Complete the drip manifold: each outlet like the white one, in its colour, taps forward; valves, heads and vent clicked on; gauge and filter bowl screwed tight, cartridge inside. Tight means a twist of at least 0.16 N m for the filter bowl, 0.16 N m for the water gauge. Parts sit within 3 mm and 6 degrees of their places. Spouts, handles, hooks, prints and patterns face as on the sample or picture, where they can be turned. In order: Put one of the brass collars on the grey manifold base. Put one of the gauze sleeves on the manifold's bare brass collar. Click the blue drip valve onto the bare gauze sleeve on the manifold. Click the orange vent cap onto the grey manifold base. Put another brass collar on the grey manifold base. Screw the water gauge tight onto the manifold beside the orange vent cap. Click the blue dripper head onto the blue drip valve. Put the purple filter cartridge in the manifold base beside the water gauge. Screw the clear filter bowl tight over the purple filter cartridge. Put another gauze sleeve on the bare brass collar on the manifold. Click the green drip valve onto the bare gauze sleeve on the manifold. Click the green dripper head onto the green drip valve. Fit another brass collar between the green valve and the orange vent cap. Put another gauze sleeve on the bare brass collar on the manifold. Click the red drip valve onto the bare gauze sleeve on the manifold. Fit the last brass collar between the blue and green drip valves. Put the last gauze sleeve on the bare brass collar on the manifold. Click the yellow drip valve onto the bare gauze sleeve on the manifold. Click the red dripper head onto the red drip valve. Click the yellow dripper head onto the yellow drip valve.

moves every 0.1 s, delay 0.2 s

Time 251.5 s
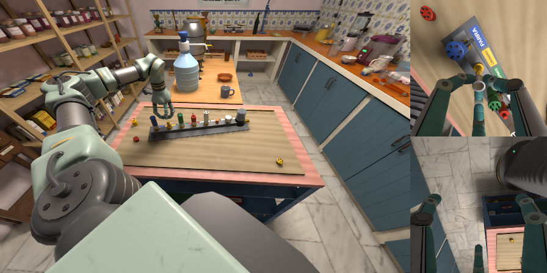C547 R631577245500600500422500563142t500418647i571541647m429541647e631540178 L449611394500600500486500599018t500517646i515492646m485492646e402551341 E539546

L499513499
L500511499
L500513499t500492496i489503495m509507495
L500517499
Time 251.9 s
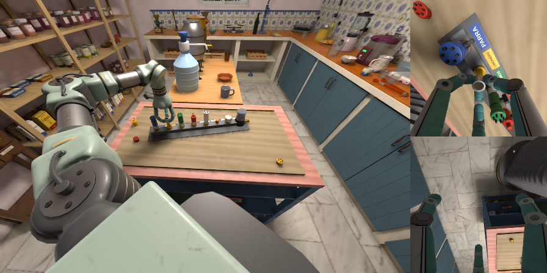C547 R631577245500600500422500563142t500418647i571541647m429541647e631540178 L449617394500600500486500599018t500517646i515492646m485492646e402552341 E539546

L499520499
L500517498
L500511498i492505496m511506495
Lt500494498i494504497m509504496
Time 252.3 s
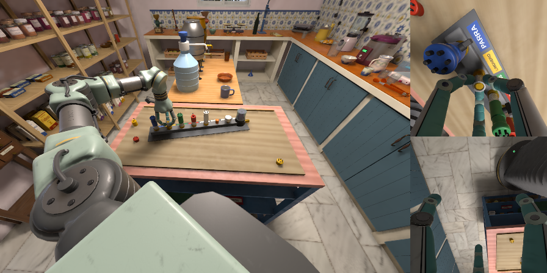C547 R631577245500600500422500563142t500418647i571541647m429541647e631540178 L449623394500600500486500599018t500517646i514491646m484493646e403554341 E539546

Lt500498499i498501499m503501499
Lt500501500i500499500m499500500
Lt500502500i501498500m498499500
Lt500503500i503497500m497498500
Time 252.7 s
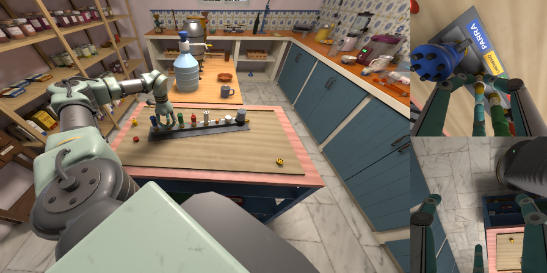C547 R631577245500600500422500563142t500418647i571541647m429541647e631540178 L449625394500600500486500599020t500519646i515491646m484493647e403554341 E539546

hold
hold
Li502499500m498498500
Lt500501500i502500500m499498500
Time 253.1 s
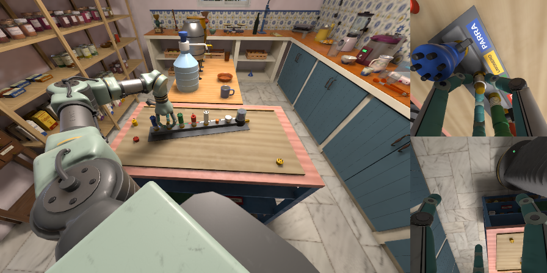C547 R631577245500600500422500563142t500418647i571541647m429541647e631540178 L449625394500600500486500599027t500522646i518488646m480490647e403554341 E539546

hold
Li502500501
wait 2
L500489499t500504500i503499500m498498500
L500478499
L500462499t500503500i502499500m498498500
L498452499t500503500i503498500m497498500
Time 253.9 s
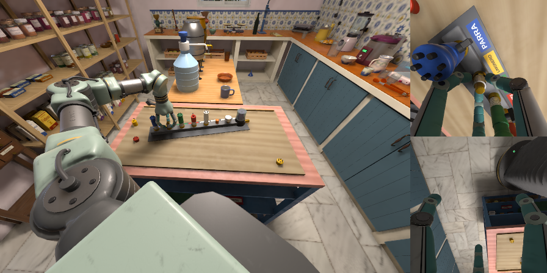C547 R631577245500600500422500563142t500418647i571541647m429541647e631540178 L449623394500600500486500599032t500524646i521488647m479488647e403553341 E539546

L490446502500504500500
L479449506500508500500
L463462510500515500500
L450477514500520500500
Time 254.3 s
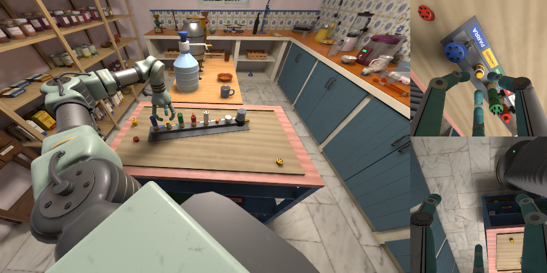C547 R631577245500600500422500563142t500418647i571541647m429541647e631540178 L447607394500600500489500599039t500528646i524486647m476486647e401550340 E539546

L442491516500524500500m499500500
L440499517500525500500
L440504517500526501500
L440506518501526501500
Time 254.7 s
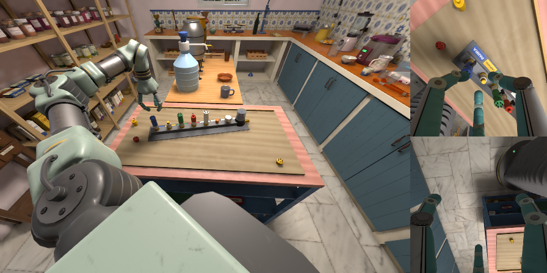C547 R631577245500600500422500563142t500418647i571541647m429541647e631540178 L430600400501600500513500599040t500528646i524486647m476486647e398550337 E539546

L441508517501526501500
L442511516501525500500
L446519515501524501500
L451527514501521501500
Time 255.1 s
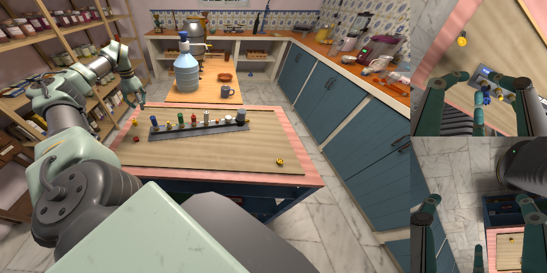C547 R632577245500600500422500563142t500418647i571541647m429541647e631540178 L409603406500600500542500591040t500528646i524486647m475486647e398550337 E539546

L466532510501515501500
L480533505500509501500
L494530497
L500525493
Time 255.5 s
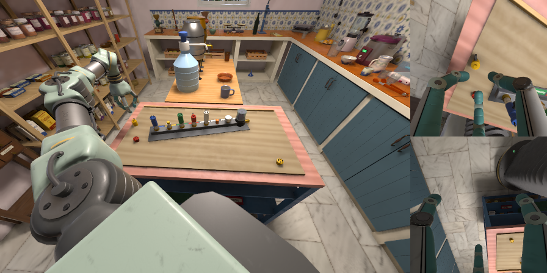C547 R632577245500600500422500563142t500418647i571541647m429541647e632540178 L393613411500600500562500578040t500528646i524486647m475486647e404552342 E539546

L502514492501500500500
L501505494
hold
hold
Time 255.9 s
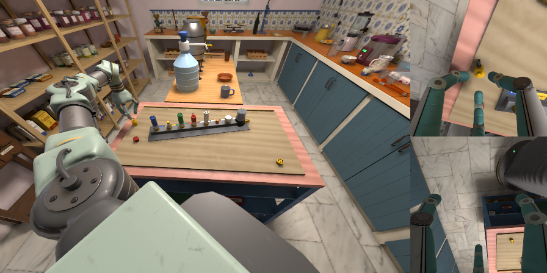C547 R631577245500600500422500563142t500418647i571541647m429541647e631540178 L393621410500600500564500577040t500528646i524486647m475486647e402555340 E539546

hold
hold
hold
L501508499
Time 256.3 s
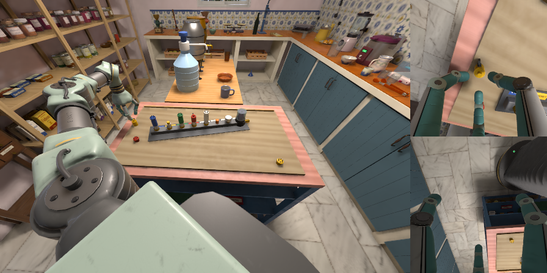C547 R632577245500600500422500563142t500418647i571541647m429541647e631540178 L393621410500600500564500577040t500528646i524486647m475486647e401555340 E539546

L501517499
L501526499
L500527499t500496500i496502500m504502500
L500523499i495503500m505503500
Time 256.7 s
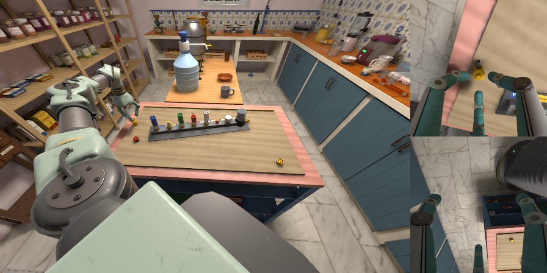C547 R632577245500600500422500563142t500418647i571541647m429541647e631540178 L393627410500600500564500577040t500528646i524486647m475486647e403556341 E539546

L500516499t500496500
Lt500496500i495503500m505503500
L500501498t500496500i495503500m505503500
Lt500496500i495503500m505503500
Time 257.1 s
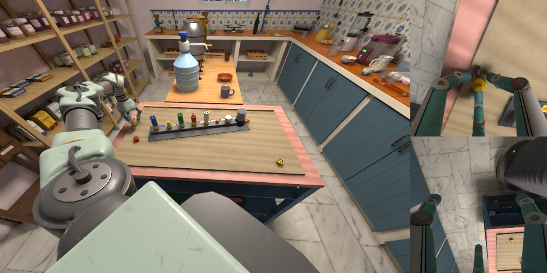C547 R632577245500600500422500563142t500418647i571541647m429541647e631540178 L393634410500600500564500577030t500523646i520489647m480489647e404559342 E539546

Lt500496501i495503500m505503500
Lt500498499i496502498m505502498
L501497499t500493497i491505495m510505495
L501489499t500490494i486508491m514508491
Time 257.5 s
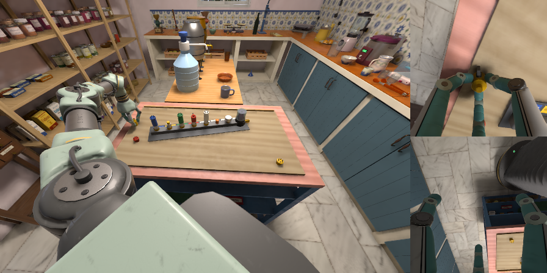C547 R632577245500600500422500563142t500418647i571541647m429541647e631540178 L393634410500600500564500577024t500521648i517490648m482490648e404559342 E539546

L501477499t500489495m514508492
L500460498
L502448497i487507493m513507493
L511442495500501500500
